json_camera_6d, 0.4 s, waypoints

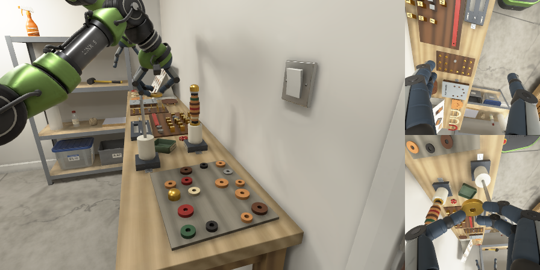R -142 -127 692, -13 74 66, -95 10 -30, 21, tips 0 -20 129, 12 24 132, -12 13 128. L -386 -375 1205, 0 93 36, -92 15 -37, 126, tips 0 75 145, 12 -74 147, -12 -74 147. Base. Camera 383, 0 -93 -36
{"right": {"position": [-0.142, -0.127, 0.692], "rotation": [0.290, 0.666, -0.688, -0.949, 0.105, -0.298], "gripper": 0.021, "thumb": [0.000, -0.020, 0.129], "index": [0.012, 0.024, 0.132], "middle": [-0.012, 0.013, 0.128]}, "left": {"position": [-0.386, -0.375, 1.205], "rotation": [0.400, 0.328, -0.856, -0.917, 0.145, -0.372], "gripper": 0.126, "thumb": [0.000, 0.075, 0.145], "index": [0.012, -0.074, 0.147], "middle": [-0.012, -0.074, 0.147]}, "base": [0.000, 0.000, 0.000]}

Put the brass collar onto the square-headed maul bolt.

{"right": {"position": [-0.195, -0.140, 0.708], "rotation": [0.297, 0.665, -0.685, -0.945, 0.103, -0.309], "gripper": 0.005, "thumb": [0.000, -0.009, 0.123], "index": [0.012, 0.009, 0.125], "middle": [-0.012, 0.010, 0.127]}, "left": {"position": [-0.386, -0.375, 1.205], "rotation": [0.400, 0.328, -0.856, -0.917, 0.147, -0.372], "gripper": 0.126, "thumb": [0.000, 0.075, 0.145], "index": [0.012, -0.074, 0.147], "middle": [-0.012, -0.074, 0.147]}, "base": [0.000, 0.000, 0.000]}
